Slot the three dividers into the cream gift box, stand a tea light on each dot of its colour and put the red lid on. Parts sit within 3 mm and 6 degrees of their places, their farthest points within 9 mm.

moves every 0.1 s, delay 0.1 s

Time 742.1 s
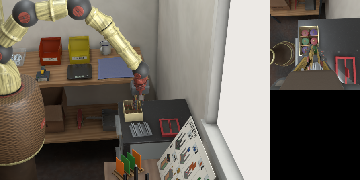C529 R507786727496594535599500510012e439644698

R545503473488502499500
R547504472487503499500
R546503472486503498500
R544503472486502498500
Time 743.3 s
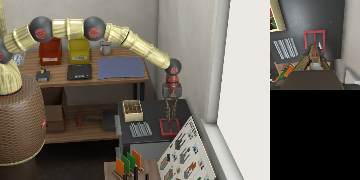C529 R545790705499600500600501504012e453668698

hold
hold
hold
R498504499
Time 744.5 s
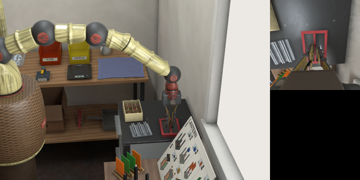C529 R545800705500600500600500504012e455675699

hold
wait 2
R499498499500500500488
hold
hold
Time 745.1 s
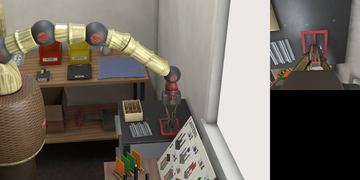C529 R545800705500600500600500504012e455675699

hold
hold
hold
hold
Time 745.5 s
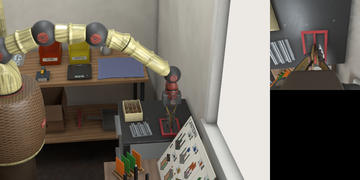C529 R545800705500600500600500504003e455675699

hold
hold
hold
R498496499
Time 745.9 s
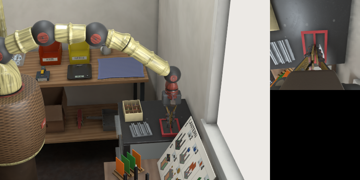C529 R545800705500600500600500504003e455675699

R498489499
R497479500
R494464502
R488454506
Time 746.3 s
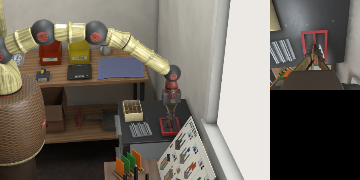C529 R545795706500600500600500504002e453668699

R476454513500499500500
R463464521500498501500
R453479527500498501500
R451489530500498501500
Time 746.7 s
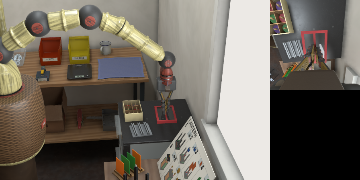C529 R535780712501600500600499506002e445648703

R450496531500498501500
R451498530500498501500
R451498529500498501500
R451498528500498501500
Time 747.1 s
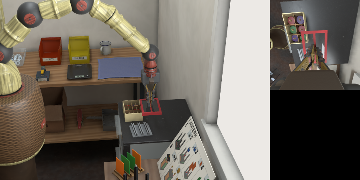C529 R516779725501600500600499508002e436637710

R457498525
R464498521501498501500
R476498514
R485499507
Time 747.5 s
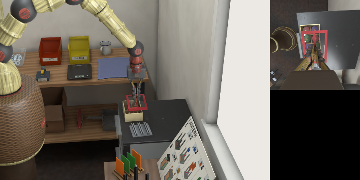C529 R500778735500600500599500511002e430631715

R493498503
hold
hold
hold
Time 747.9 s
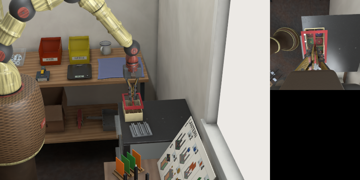C529 R497779736500600500599500511002e429630716

R499504503
R498511507
R498518509
R499519507
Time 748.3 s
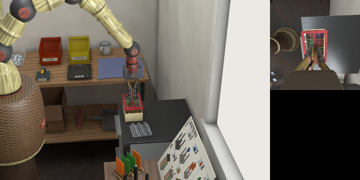C529 R497783739500600500599500511002e431634718

R499516504
R498511501500500499500
R498509499
R498510498
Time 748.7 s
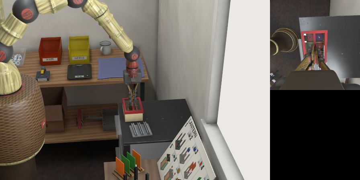C529 R497789740500600500599500511002e433638719

R499512499
R499513499
R499511499
R499512499
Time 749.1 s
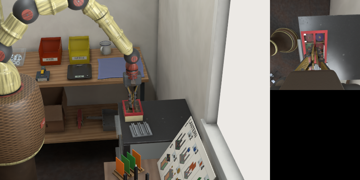C529 R497791740500600500599500511002e434640719

R498510499
R498507499
R498503499
R498499499
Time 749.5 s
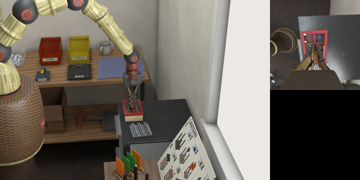C529 R497791740500600500599500511002e434640719

hold
R498499499
hold
hold
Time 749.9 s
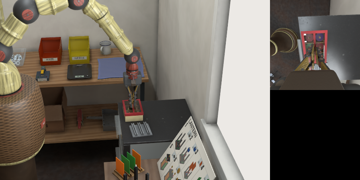C529 R498791740500600500599500511002e434639719

R498499499500500500516
hold
hold
hold
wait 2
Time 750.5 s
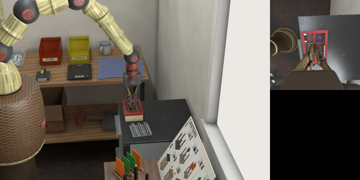C529 R497791740500600500599500511018e434639719

hold
hold
R499494499
R499487499
R497474498
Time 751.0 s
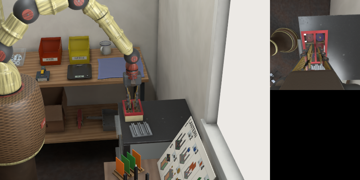C529 R497790740500600500599500511022e433638719

R493461497
R485454495
R475455492
R470462490
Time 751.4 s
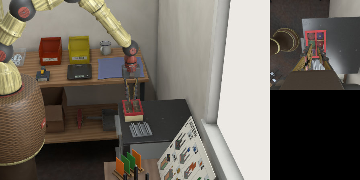C529 R494776739501600500599499511022e424625716

R472470491
R479478493
R486486496
R493492497
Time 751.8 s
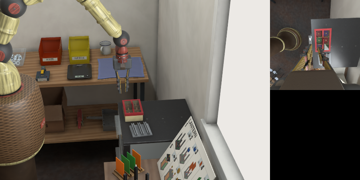C529 R484765736501600500599499511022e416616714

R497495498
R498497499
R498498499
hold
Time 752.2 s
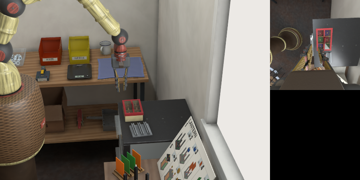C529 R483764736500600500599500511022e416615714

hold
hold
hold
hold
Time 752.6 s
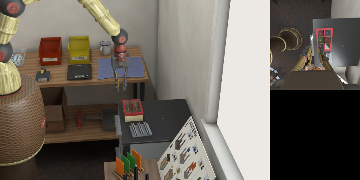C529 R483764736500600500599500511022e416615714

hold
hold
hold
